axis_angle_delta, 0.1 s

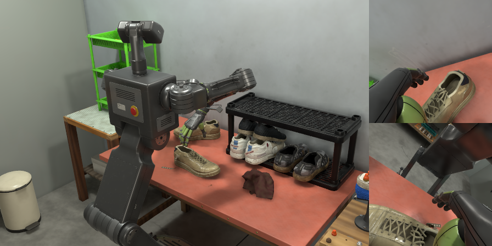R 299 -50 163, 1 4 -100, -99 12 0, 96, tips 15 -18 120, 21 112 121, 4 112 122, -13 112 118, -28 109 98. L 560 120 182, 0 0 -100, -91 -41 0, 96, tips 15 18 120, 21 -111 121, 4 -112 122, -13 -112 119, -28 -110 98. Base. Camera -1007 -1198 1024, 67 62 -40, 66 -75 -5

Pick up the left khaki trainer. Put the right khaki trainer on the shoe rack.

right position: -0.7 2.0 0.0; rotation: -0.36 0.16 0.92 5.4; thumb: 0.0 0.0 0.0; index: 0.0 0.0 0.0; middle: 0.0 0.0 0.0
left position: 2.6 2.7 -1.1; rotation: 0.04 -0.06 1.00 9.0; thumb: 0.0 0.0 0.0; middle: 0.0 0.0 0.0; ring: 0.0 0.0 0.0; little: -0.1 0.0 0.0
base: 0.0 0.0 0.0
